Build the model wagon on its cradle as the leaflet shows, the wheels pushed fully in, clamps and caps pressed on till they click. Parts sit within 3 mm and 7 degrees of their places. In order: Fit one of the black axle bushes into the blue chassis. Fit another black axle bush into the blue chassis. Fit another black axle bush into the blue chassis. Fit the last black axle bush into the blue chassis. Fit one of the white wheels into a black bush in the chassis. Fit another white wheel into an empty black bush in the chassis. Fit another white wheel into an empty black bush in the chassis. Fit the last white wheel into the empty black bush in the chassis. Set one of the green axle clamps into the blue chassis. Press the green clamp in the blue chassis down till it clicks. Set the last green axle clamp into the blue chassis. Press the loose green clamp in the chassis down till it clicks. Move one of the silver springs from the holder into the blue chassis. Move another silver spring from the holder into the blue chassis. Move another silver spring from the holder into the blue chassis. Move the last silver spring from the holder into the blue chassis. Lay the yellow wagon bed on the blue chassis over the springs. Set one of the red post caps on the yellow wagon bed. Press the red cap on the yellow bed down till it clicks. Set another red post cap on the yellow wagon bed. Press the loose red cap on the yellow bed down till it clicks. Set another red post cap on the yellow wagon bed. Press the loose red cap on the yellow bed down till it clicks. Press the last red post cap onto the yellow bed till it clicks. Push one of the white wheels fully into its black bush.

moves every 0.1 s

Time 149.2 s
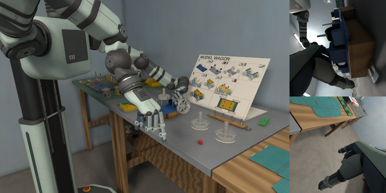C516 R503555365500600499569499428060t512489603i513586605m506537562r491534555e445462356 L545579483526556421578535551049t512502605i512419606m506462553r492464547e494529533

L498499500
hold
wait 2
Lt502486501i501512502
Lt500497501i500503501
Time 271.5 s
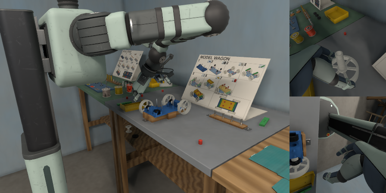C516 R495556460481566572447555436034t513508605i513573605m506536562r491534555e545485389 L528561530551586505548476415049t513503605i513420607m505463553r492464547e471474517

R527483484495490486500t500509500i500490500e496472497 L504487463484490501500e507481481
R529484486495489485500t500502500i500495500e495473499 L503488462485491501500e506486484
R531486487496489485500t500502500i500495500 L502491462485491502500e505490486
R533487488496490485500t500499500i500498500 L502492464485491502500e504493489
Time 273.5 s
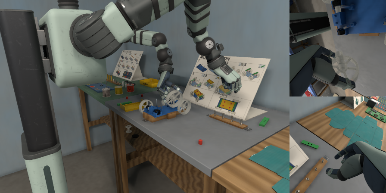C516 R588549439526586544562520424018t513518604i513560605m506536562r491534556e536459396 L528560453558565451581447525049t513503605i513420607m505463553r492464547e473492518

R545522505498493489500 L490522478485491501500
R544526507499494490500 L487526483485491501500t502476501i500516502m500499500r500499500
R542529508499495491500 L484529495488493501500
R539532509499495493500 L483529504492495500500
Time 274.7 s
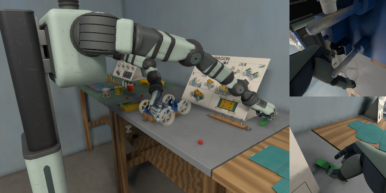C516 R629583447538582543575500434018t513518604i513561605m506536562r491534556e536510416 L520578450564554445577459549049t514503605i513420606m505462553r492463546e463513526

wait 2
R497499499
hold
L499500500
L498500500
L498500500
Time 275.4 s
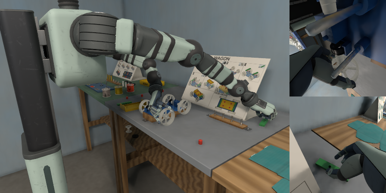C516 R629583447539581543575500434018t513518604i513561605m506536562r491534556e536510416 L520578450564554445577459549049t514503605i513420606m505462553r492463546e463513526

Lt499477501
hold
hold
L499499501
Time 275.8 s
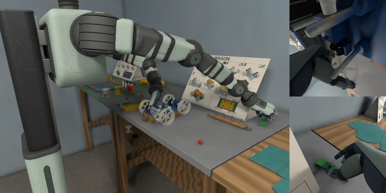C516 R629583447539581543575500434018t513518604i513561605m506536562r491534556e536510416 L520579450564554445577459549049t512503605i513420606m505462553r492463546e463513526

L498500503500501500500
L497500505499501500500
L496500505
L496500505
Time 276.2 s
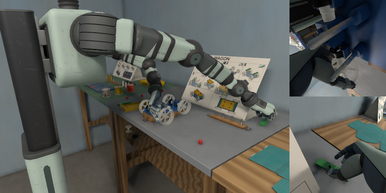C516 R629583447539581543575500434018t513518604i513561605m506536562r491534556e536510416 L519579452563554444577459549049t512503605i513420606m505462553r492463546e462513527

L496499504
L496499504
L496499504
L495499505
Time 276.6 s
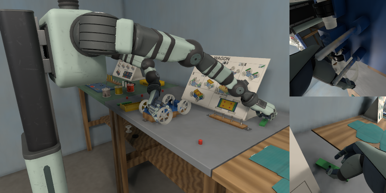C516 R629583447539581543575500434018t513518604i513561605m506536562r491534556e536510416 L518579454563554444577459549049t512503605i513420606m505462553r492463546e460513529

L495500505
L496500504
L496499504t501476501
L496499504
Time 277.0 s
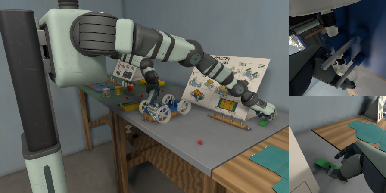C516 R629583447539581543575500434018t513518604i513561605m506536562r491534556e536510416 L516579456563554444577459549049t512503605i513420606m505462553r492463546e459512530

L496499504
L496499505
L495499505
L495500504
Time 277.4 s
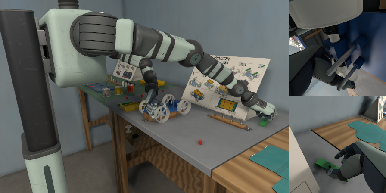C516 R629583447539581543575500434018t513518604i513561605m506536562r491534556e536510416 L515579458563554444577459549049t512503605i513420606m505462553r492463546e457512532

L496500504
L496499504
L496499504
L496499504
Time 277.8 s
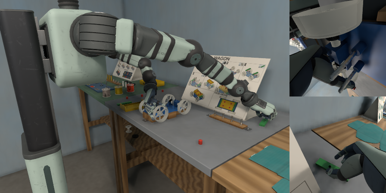C516 R629583447539581543575500434018t513518604i513560605m506536562r491534556e536510416 L514579460563554444577459549049t512503605i513420606m505462553r492463546e455511533

L496500505
L496500505
L497499503
L498499501
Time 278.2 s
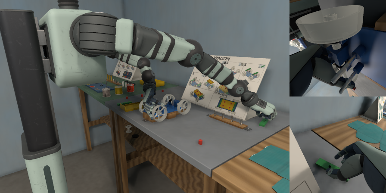C516 R629583447539581543575500434018t513518604i513561605m506536562r491534556e536510416 L513579462563553444577459549049t512503605i513420606m505462553r492463546e454511534

hold
hold
R495502499500501500500
R494505499499502500500
R495507499 Lt502477501
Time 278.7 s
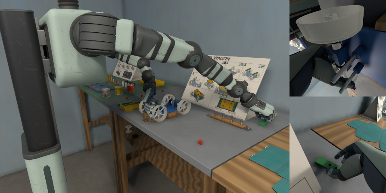C516 R629585447539582542574500432018t513518604i513561605m506536562r491534556e535512417 L513579462563554444577459549049t512503605i513420606m505462553r492463546e454511534

R496507499
R497505498
R497502498
hold
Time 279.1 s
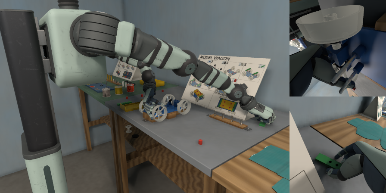C516 R628587447539582542574499432018t513518604i513561605m506536562r491534556e532519419 L513579462563554444577459549049t513503605i513420606m505462553r492463546e454511534

hold
Rt499499500
hold
Rt499503500i499498500 Lt501488501i500508501
Rt500504500i500497500 Lt501500500i500499500
Lt500501500
Rt499504500i500497500 Li500499500
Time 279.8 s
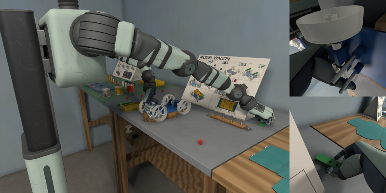C516 R628588447539582542574499432014t513521604i513558605m506536562r491534556e532519419 L513579462563554444577459549052t513505604i513418606m505462553r492463546e454511534

Rt499503500i500497500 Lt500500501i500499500
R496498498t499503500 Lt500500501i500499500
Rt500504500i500497500 Lt500503499i500498499
Ri500497500
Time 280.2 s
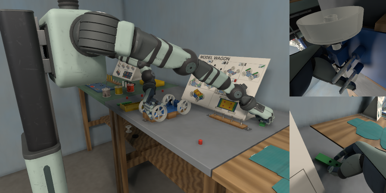C516 R628587447539582542574499432010t513524604i513555605m506536562r491534556e533518418 L513579462563554444577459549054t513506604i513417606m505462553r492463546e454511534

Rt500504500 Li500499500
Rt500502500i500499500r500500499 Lt500503499i500497499m500501504r500502503
Rt500506498i501495498m500500498r500500498 Lr500501504
Rt500510497i501491497m500500497r500500497 Lt500503499m500501504r500501504
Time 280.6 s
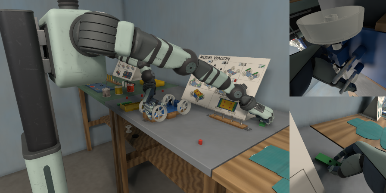C516 R628588447539582542574499432008t513525604i513554605m506536562r491534555e533518418 L513579462563554444577459549057t512509604i512414605m505463556r492465549e454511534

Rt500507498i501494498
Rt499503499i500497500m500500497r500500498 Lt501503499
Rt500503499m500500497r500500498
Rr500500498
Rt500504499i501495499m500500498r500501498
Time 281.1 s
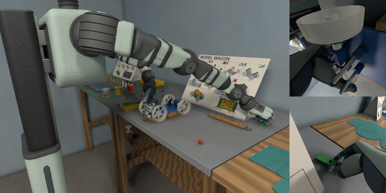C516 R628587447539582542573499432008t513525604i513555605m506537557r491534551e533518418 L513579462563554444577459549058t513509603i512414604m505463558r492465551e454511534

hold
hold
Lt501502499
Lt501501499
hold
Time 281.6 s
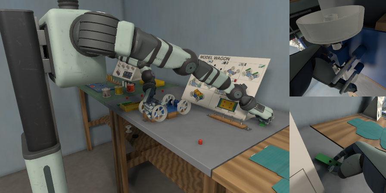C516 R628588447539582542574499432008t513525604i513554605m506537556r491535550e533518418 L513579462564554444577459549058t513509603i512414604m505463558r492465551e454511534

Lt501500499
Lt499499500
Lt501498500
Lt500499501i500499500
Lt499501501i500498500m500500503r500501502
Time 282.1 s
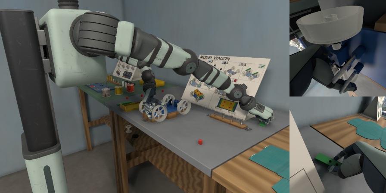C516 R628588447539582542574499432008t513525604i513554605m506537556r491535550e533518418 L513579462564554444577459549057t514508603i512413604m505463558r492465551e454511534

Lt498502501m500500504r500501503
Lt500502500r500501504
Lt500501500i500499500m500500502
hold
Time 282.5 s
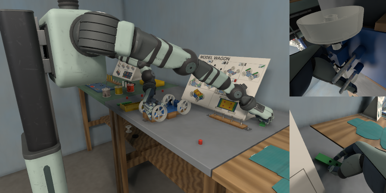C516 R628588447539582542574499432008t513525604i513554605m506537556r491535550e533518418 L513579462563554444577459549060t513511603i512413604m505463561r492466555e454511534

Lm500500501
R497497498 L497495498
R497495498 L494487496
R498492498 L492480495
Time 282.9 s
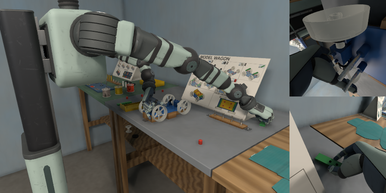C516 R628587447539582542574499432008t513525604i513554605m506537556r491535550e534516418 L512576461563554444577459549060t513510603i512411604m505463562r492466555e453510535

R498490499 L492478494
R497491499 L493483494
R497495498
hold
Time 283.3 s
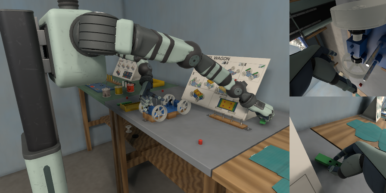C516 R628584447539582542573499432008t513525604i513554605m506537556r491535550e536511417 L509570460564554444577459549060t513510603i512411604m505463562r492466555e452507537

hold
hold
hold
R494483499 L494491507503505501500t500499500i500506501
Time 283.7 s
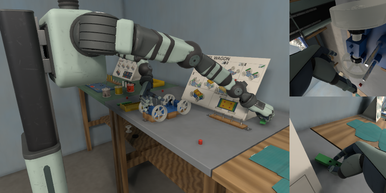C516 R628584447539582542574499432008t513525604i513554605m506537556r491535550e536512417 L509570460563554444578459548060t513510603i512411604m505463562r492466555e452507537

R489466500 L489485516507509502500t500495501i500509501
R480457502t501505499i500495498 L485486522510512502500t500492501i500511501e503478502
R470460503r500500499 L483493525511514502500t500490501i500511500e505477500
R462464505500499501500t501506499i500494499m500501499 L483496527512514502500t500489500i500511500e505476498
